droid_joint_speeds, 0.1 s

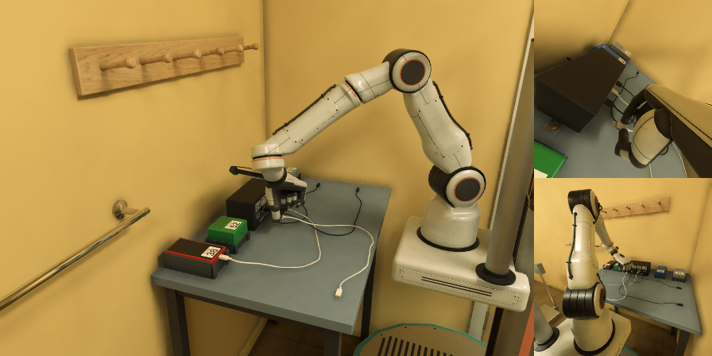R joints -30 24 103 -62 91 105, 547 124 41, -1 -3 -100, 6 -100 3, 1, tips 21 51 153, 27 83 156, 9 64 89, -14 61 80, -31 59 72. Torso joints 417. Base. Camera 70 1157 620, 42 -83 -36, -89 -45 -2

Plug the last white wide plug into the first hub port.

[-0.01, 0.22, -0.25, -0.16, 0.12, -0.10, 1.00, 0.000, 0.000, 0.000, 0.000, 0.000, 0.000, 0.000, 0.000, 0.000, 0.000, 0.000, 0.000, 0.000, 0.000, 0.000, 0.000, 0.000, 0.000, 0.00]
